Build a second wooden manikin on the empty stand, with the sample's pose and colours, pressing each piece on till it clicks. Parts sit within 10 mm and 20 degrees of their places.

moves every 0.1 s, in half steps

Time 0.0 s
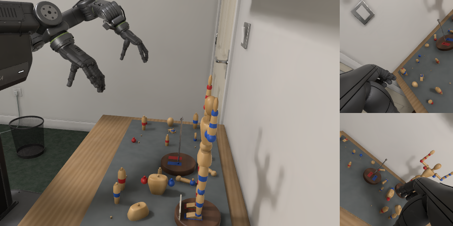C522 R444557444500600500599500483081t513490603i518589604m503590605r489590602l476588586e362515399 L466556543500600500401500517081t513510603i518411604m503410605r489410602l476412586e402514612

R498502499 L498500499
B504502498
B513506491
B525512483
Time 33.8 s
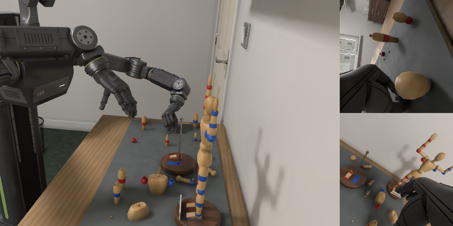C522 R469570433500600500595500467081t513490603i518589604m503590605r489590602l476588586e381528402 L511625522532582452583500556005t513474604i513450605m505463560r492466554l482467548e461580600

Lt501491497i502509497r500500498l500500498
Lt501494499i501506499m500500497r500500498l500500498
Lt501493498i501508497r500500498l500500498
Lt501491498i501509497m500500497r500500498
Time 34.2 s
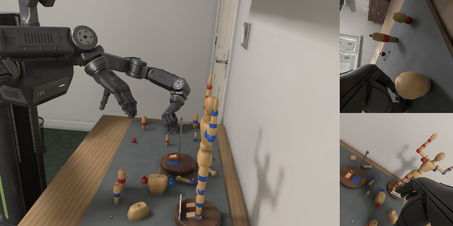C522 R469570433500600500595500467081t513490603i518589604m503590605r489590602l476588586e381528402 L511625522532582452583500556005t513474605i513450606m505463557r492466551l483467546e461580600

Lt501491498i501507498l500499499
Lt501493498i501506498r499499499
Ll500499500
Lm500500501
Lr500499500
hold
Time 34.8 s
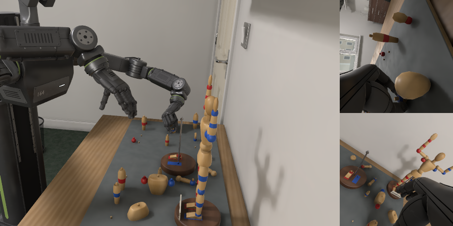C522 R469570433500600500595500467081t513490603i518589604m503590605r489590602l476588586e381528402 L511625522532582452583500556005t513474604i513450605m505463556r492465550l482466545e461580600

hold
L498496501
L498490501
L498482501
L497476497
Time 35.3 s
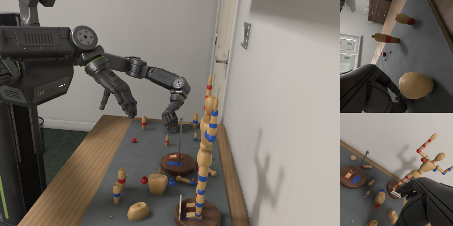C522 R469570433500600500595500467081t513490603i518589604m503590605r489590602l476588586e381528402 L511624522533582452583500556005t513474604i513450605m505463556r492465550l482466545e461580601

L489468480500494500500
L477464456500486500500
L460474424500474500500
L444488398500464500500e510488488
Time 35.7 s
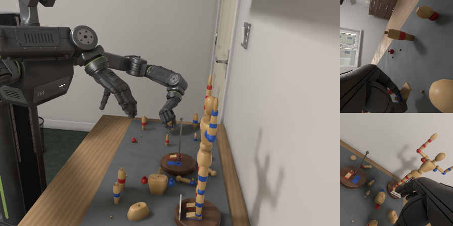C522 R469570433500600500595500467081t513490603i518589604m503590605r489590602l476588586e381528402 L508619514536582456578499563005t513474604i513450605m505463556r492465550l482466545e462578601

L433498380500456500500e515484477
L425502372498452499500t501491498i501508498
L424506369498452499500t501490497i502510497m500500499r500499499l500499499
L427512370496452499500t501489497i502511497m500500498r500499498
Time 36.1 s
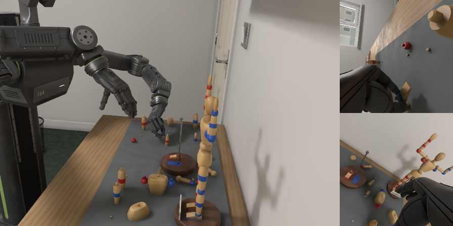C522 R469570433500600500595500467081t513490603i518589604m503590605r489590602l476588586e381528402 L498620495547583468559498581005t513474604i513450606m505463556r492465549l482466545e464576596

L441518381494458500500t501488497i502513496l500499498
L457522398494466500500t501487496i502514495m500499498
L474524432496478499500
L486524463i502513495r500500499
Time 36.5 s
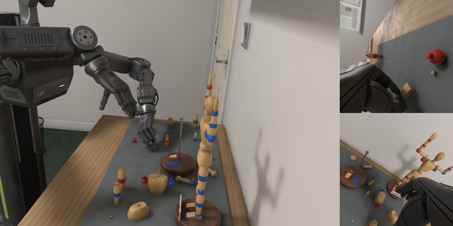C522 R469570433500600500595500467081t513490603i518589604m503590605r489590602l476588586e381528402 L492622481551582475544500590005t513474604i514450606m505462553r492464548l482465543e468577585

L494520486m500500499
L497516497t501491498i501509497
Lt501494498i500506498m500501500
Lm500501502r500500501l500501501
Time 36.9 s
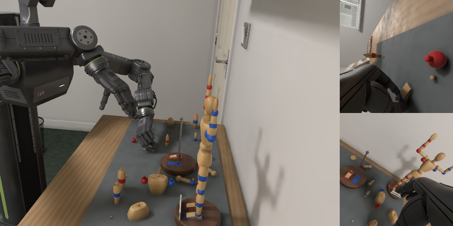C522 R469570433500600500595500468081t513490603i518589604m503590605r489590602l476588586e381528402 L491625480552582476543500591006t513474605i513450606m505462553r492464547l482465543e468579583

Lt501493498r500500502l500501502
Lm500500502
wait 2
Lt501497499i501503499
L498500499t500501500i500501500
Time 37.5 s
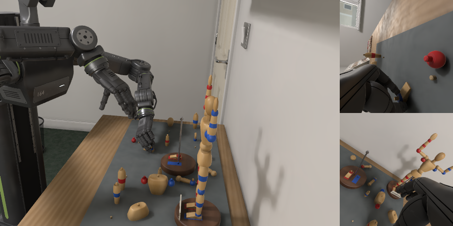C522 R469570433500600500595500467081t513490603i518589604m503590605r489590602l476588586e381528402 L491625480552582476543500590006t513474604i513449606m505463555r492464549l482466545e467579583

Li500499500
L498498499t500501500i500498500m500500499
Lt500502500i500498500
L499494502t500503500i499497500
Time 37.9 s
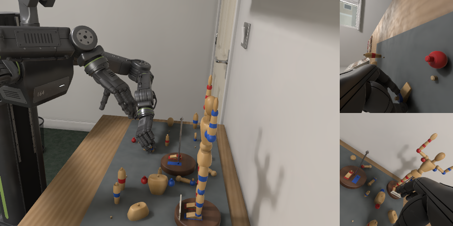C522 R469570433500600500595500467081t513490603i518589604m503590605r489590602l476588586e381528402 L491625479552582476543500591008t513476604i513448606m505463555r492464549l482466545e468579583

L499484502t500506500i499492500m500500502r500500502l500500501
L499472502t500504500m500499503l501501502
L498474501m500500504r500502503l501501503
Li500499499m500499503r500502503l500500502
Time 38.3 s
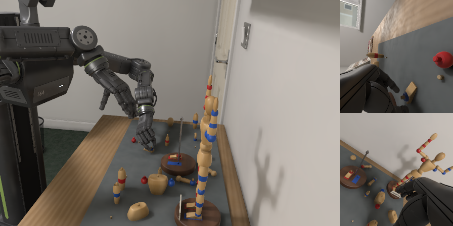C522 R469570433500600500595500467081t513490603i518589604m503590605r489590602l476588586e381528402 L491622479552582476543500590017t513481604i512441606m505462557r492465551l482466546e468578583

L498494501m500500502l500500501
Lm500500502r500500502l500500501
Lm500500502r500500502l500500501
Ll500500501
Lt500503500i500496500m500500502l500500501
L498496501r500500501
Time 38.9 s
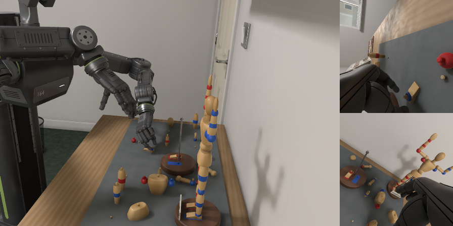C522 R469570433500600500595500467081t513490603i518589604m503590605r489590602l476588586e381528402 L491621479552582476543500591017t513481604i512440605m505462560r492466555l482467549e468577583

L495492503t500503500l501501501
L486494506m500501501
L476500510
L476504510
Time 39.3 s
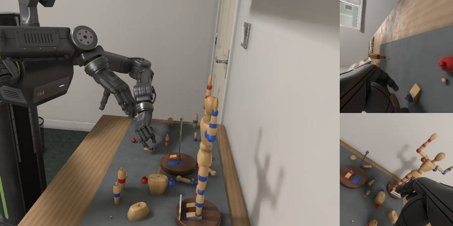C522 R469570433500600500595500467081t513490603i518589604m503590605r489590602l476588586e381528402 L490620480552582476543500590022t512484604i512437605m505463562r492466556l482468550e468577584

hold
hold
hold
hold
L498516501t500497500i500502500
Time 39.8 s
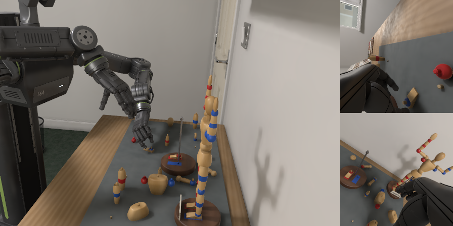C522 R469570433500600500595500467081t513490603i518589604m503590605r489590602l476588586e381528402 L488620481552582476543500591022t512484604i512437605m505463562r492466556l483468550e468578585

L498528501t500495500i500504500
L498532501t500495500
L499528502t500496500i500504500
Lt500496500i500504500
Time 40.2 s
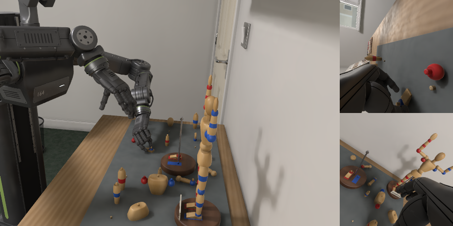C522 R469570433500600500595500467081t513490603i518589604m503590605r489590602l476588586e381528402 L488624481552582476543500590016t513480604i513440605m505464562r492466556l483468550e467580585

Lt500496500
Lt500496500i500504500
L498502501t500496500i500504500
Lt500496500i500504500
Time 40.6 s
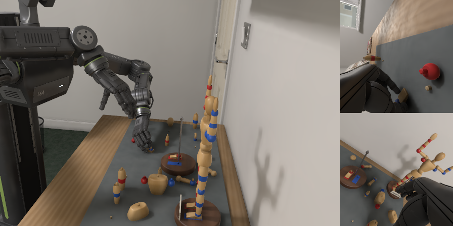C522 R469570433500600500595500467081t513490603i518589604m503590605r489590602l476588586e381528402 L488625481552582476543500590008t513475604i513445605m505464562r492466556l483468550e467580585

Lt500496500i500504500
Lt500496500i500504500
Lt500499500i500501500
Lt501494498i501505498m500500499r500500499
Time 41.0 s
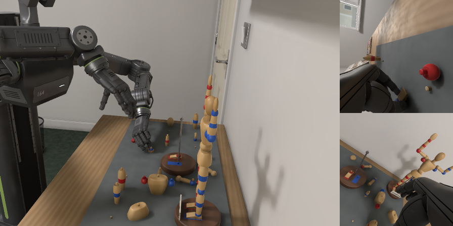C522 R469570433500600500595500467081t513490603i518589604m503590605r489590602l476588586e381528402 L488625481552582476543500590005t513473605i513447606m505464562r492466556l483468550e467580585

Lt501490497i502510497m500500497r500500497l500500498
Lt501488496i502511496
L499496502i502511496m500500497
L499492502t501488496m500500497r500500498l501500498
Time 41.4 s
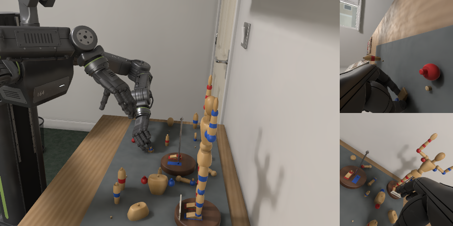C522 R469570433500600500595500467081t513490603i518589604m503590605r489590602l476588586e381528402 L488625481552582476543500590003t513472604i514448605m506463559r492467553l482468548e467580585

L499482502i501511497r500500498
L501476498500498500500m500500497r500500498l501500498
L509466484500492500500e509478482
L522462467499484502500m500500497r500500498l500500498e513476462
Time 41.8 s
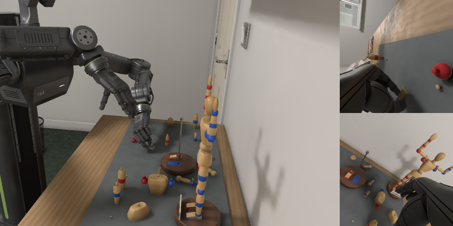C522 R469570433500600500595500467081t513490603i518589604m503590605r489590602l476588586e381528402 L489621480553582477541500591003t513471604i513448605m506463556r492467551l483468546e467578584

L540462443500476500500
L552466421500470500500
L558474402501468498500m500499498r499499498l500499499
L561480393499468498500
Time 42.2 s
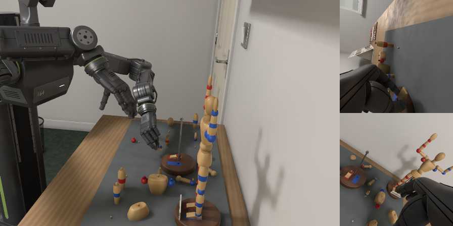C522 R469570433500600500595500467081t513490603i518589604m503590605r489590602l476588586e381528402 L497616468555582486526499596004t513471604i513447605m506463553r492466549l482467544e470576572

L560492395499468498500
L563502406499468498500
L563510435499470498500r500499499l500499499
L560512465499474498500
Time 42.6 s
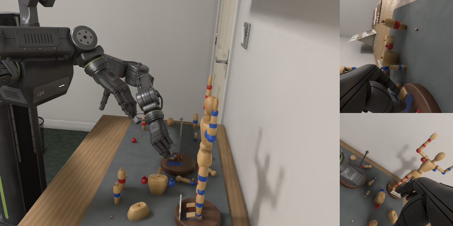C522 R469570433500600500595500467081t513490603i518589604m503590605r489590602l476588586e381528402 L507616454557582495510499600004t513471604i513447605m506462552r492466548l482466543e468576553

L543510488
hold
hold
hold
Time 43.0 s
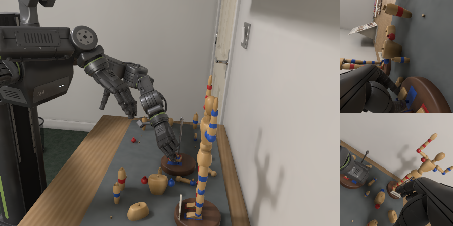C522 R469570433500600500595500468081t513490603i518589604m503590605r489590602l476588586e381528402 L511617453558582498505500600004t513471604i513447605m506462552r492465547l482465543e467576548

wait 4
L499500504
hold
hold
L501502504496504499500
L500506506494506498500
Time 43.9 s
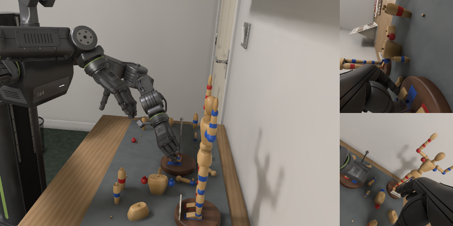C522 R469570433500600500595500467081t513490603i518589604m503590605r489590602l476588586e380528402 L512617453558581497505500600004t513471604i513447605m506462552r492465547l482465543e467576548

L500508506494506498500
L499510504
L499510504
L499512502
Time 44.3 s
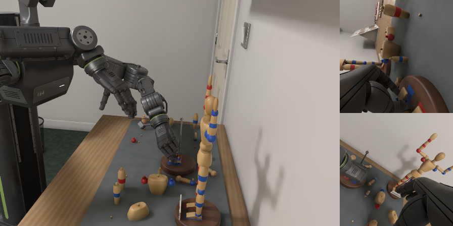C522 R469570433500600500595500467081t513490603i518589604m503590605r489590602l476588586e380528402 L512618454558581494508502600004t513471604i513447605m506462552r492465547l482465543e467578550

L499514502
L499514502
L499512504
hold
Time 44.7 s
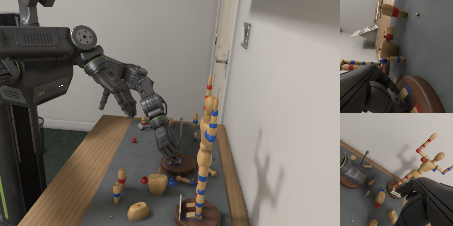C522 R469570433500600500595500467081t513490603i518589604m503590605r489590602l476588586e380528402 L512620454558581494508502600004t513471604i513447605m506462552r492465547l482465543e466579550

hold
Lt502490497i502512496r500499499l500499500
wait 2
L499492502
L499482502
L501480502
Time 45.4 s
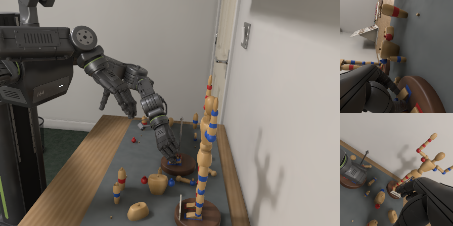C522 R469570433500600500595500467081t513490603i518589604m503590605r489590602l476588586e381528402 L512619454558581494508502600004t513471604i513448605m506462552r492464547l482465543e467578550

hold
hold
hold
hold
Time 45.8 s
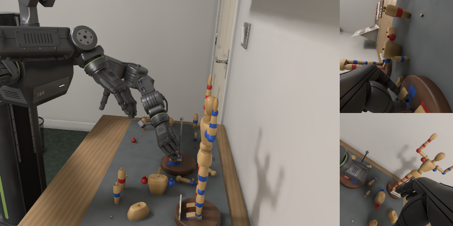C522 R469570433500600500595500468081t513490603i518589604m503590605r489590602l476588586e380528402 L512617454558581494508502600004t513471604i513448605m506462552r492464547l482465543e467577550

hold
L499502502502502509500
L499504502503502518500
L500506500503502518500
L498508499
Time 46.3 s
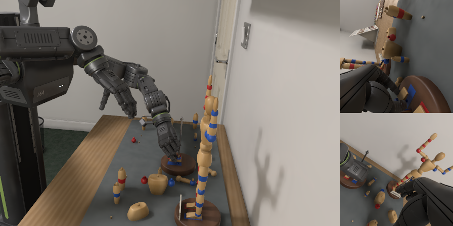C522 R469570433500600500595500467081t513490603i518589604m503590605r489590602l476588586e380528402 L512618454553585494508501600004t513471604i513448605m506462552r492464547l482465543e467577549

L498508501
L499510504
L499512504
L499514502
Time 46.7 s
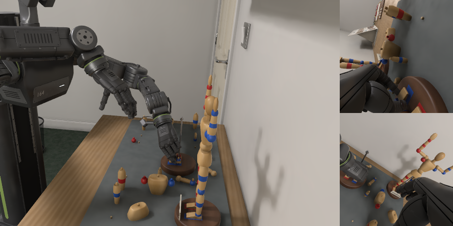C522 R469570433500600500595500467081t513490603i518589604m503590605r489590602l476588586e380528402 L512619453551586495508501600004t513471604i513448605m506462552r492464547l482465543e466577548

L499512502
hold
hold
hold
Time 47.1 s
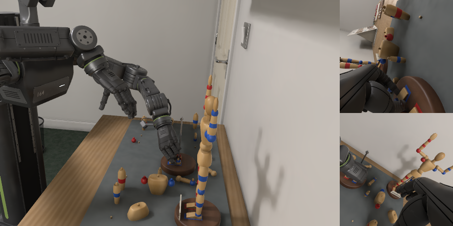C522 R469570433500600500595500467081t513490603i518589604m503590605r489590602l476588586e380528402 L512620453551586495508501600004t513471604i513448605m506462552r492464547l482465543e466578548

L499500502t501495498i501506498
Lt501500500i500501500
L499498502t500501500i500499500
Lt500501500i500498500
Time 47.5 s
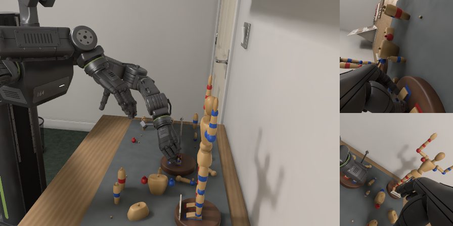C522 R469570433500600500595500467081t513490603i518589604m503590605r489590602l476588586e381528402 L512620453551586495508501600005t513473604i513447605m506462552r492464547l482465543e466578548

Lt500502500i500498500
L498494501t500503500i500497500
L498476501t500504500i500497500e504480499
L497460503t500504500i500498500m500501504r500502502l500500502e508470502
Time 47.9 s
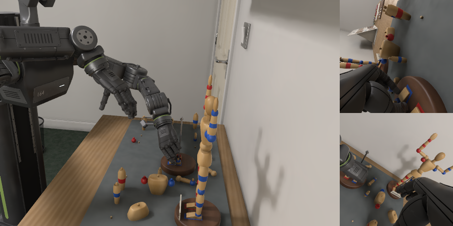C522 R469570433500600500595500468081t513490603i518589604m503590605r489590602l476588586e380528402 L512619453551586495508501600010t513476604i513444605m506462552r492464547l482465543e466577548

L498464506500492492500m500502506r500501505l500502504
L497480510503482484500m500501507r500501504l501503504
L499494510502474478500m500500505r500500503l501502504
L499500510503470474500m500500502r500499503l500500502
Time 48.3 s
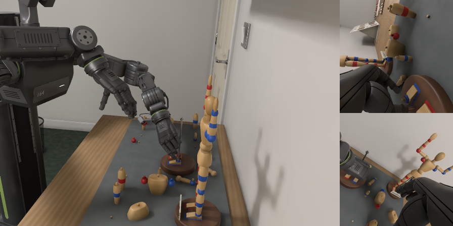C522 R469570433500600500595500468081t513490603i518589604m503590605r489590602l476588586e380528402 L512615454555583498503500600012t513478604i513443605m506464559r492466551l482467547e467574549

L499502510504468472500m500500502r500500503l500500502
L499504512504468472500
L499504512502468471500r500500502l500500501
L499504510502470471500m499499501r500500501l500500501
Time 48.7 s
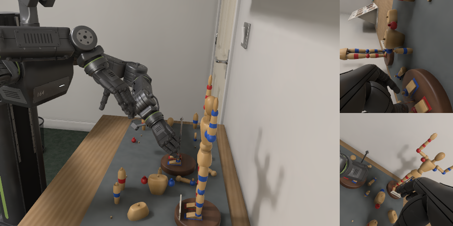C522 R469570433500600500595500467081t513490603i518589604m503590605r489590602l476588586e380528402 L513615456567573512484499599012t513478604i513443605m506464561r492466554l482467549e467575547

L498502508502478480500r500500501
hold
L499500504m500500501
hold
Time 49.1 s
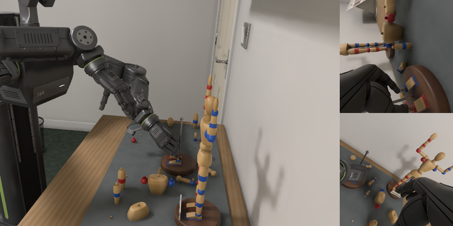C522 R469570433500600500595500467081t513490603i518589604m503590605r489590602l476588586e381528402 L513615457572567519475500597013t513478604i513443605m505463562r492466555l482467550e466577545

hold
L499504502
L499510502
L501516504
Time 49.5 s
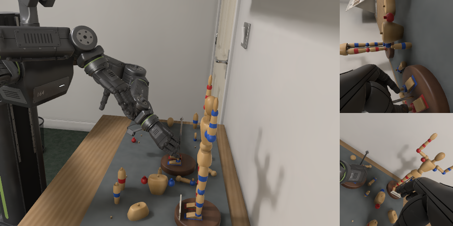C522 R469570433500600500595500468081t513490603i518589604m503590605r489590602l476588586e381528402 L513615457572567519475500597013t513478604i513443605m505464562r492466555l482467550e465577545

L501520504
L501522504
L499522502
L499522502
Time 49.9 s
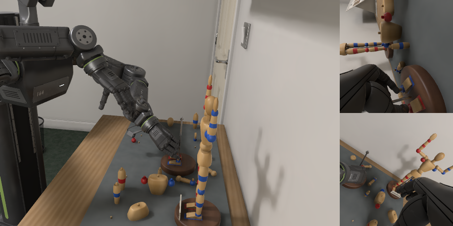C522 R468570433500600500595500467081t513490603i518589604m503590605r489590602l476588586e381528402 L513617457572567518475501597013t513478604i512442605m505464562r492466555l482467550e465578545

hold
hold
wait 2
Rm500499500
Ri498500500m500487500r500493501l500499501
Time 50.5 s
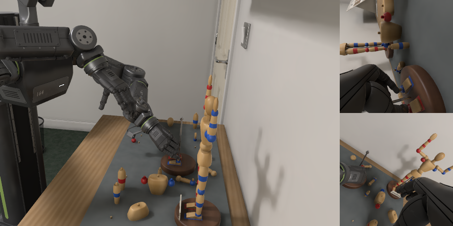C522 R469570433500600500595500467081t513490603i518589604m503589605r489590602l476588586e381528402 L513617457573566518475502597013t513478604i512442605m505464562r492466555l482467550e465579545

Ri497500500m500460488r500468497l501483506 Li501501501
Ri496500500m501453471r501447476l505456499
Ri497500500m502463460r502454458l506447476
Rm502484468r502476461l504464460
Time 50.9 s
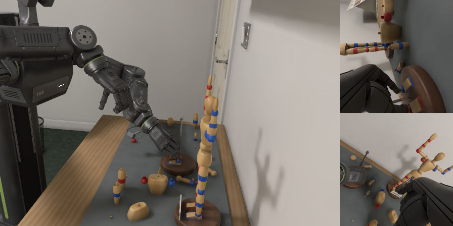C522 R468570433500600500595500467065t513490603i514589604m504546587r491546591l479557591e381528402 L513617457573566518475502597013t513478604i512442605m505464562r492466555l482467550e465579545

Ri499500500r500496477 Li502501500
Rr500499494l500501485
Rr500500495l500501495
Rr501499497l501500498 L501510504
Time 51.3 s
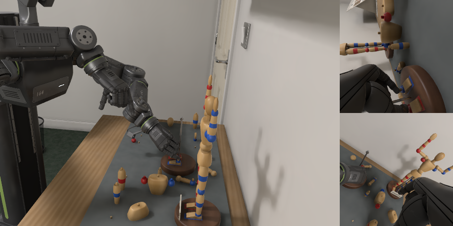C522 R469570433500600500595500467061t513489603i513589604m505537563r491534559l482533552e381528402 L513617457573566518475502597013t513478604i512442605m505464562r492466555l482467550e465579545

Rr500501497 L499498504
Rr500500499 L499486504
L497480503
L486474506
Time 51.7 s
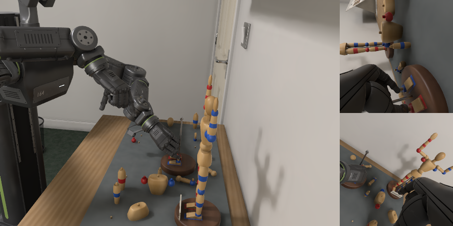C522 R469570432500600500595500467061t513489603i513589604m505537563r491534556l482533551e381528402 L513615457572567519475500597013t513478604i514443606m505464562r492466555l482467550e465578545

L468470511e509478513
L464462531i499500500
L480452561i499499500
L506442587
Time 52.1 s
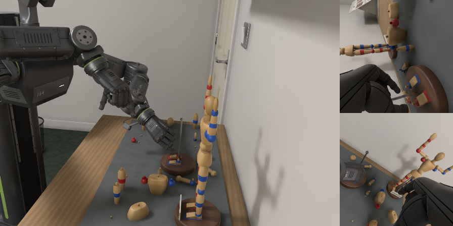C522 R469570433500600500595500468061t513489603i513589604m505537563r491534556l482533550e380528402 L509610461572567519475500597013t513478604i513443606m505464562r492466555l482467550e467575550

L532434603
L550430606
L561428603e512454593
L562434595e507454581
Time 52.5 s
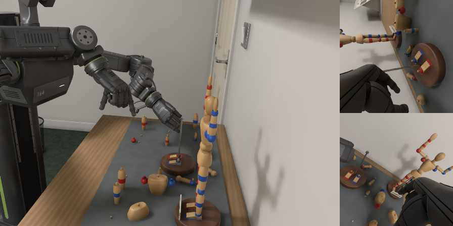C522 R469570433500600500595500468061t513489603i513589604m505537563r491534556l482533550e380528402 L515599476572567519475500597013t513478604i513442606m505463563r492466555l482467550e471569565

L556442585
L542458564
L526474541
hold
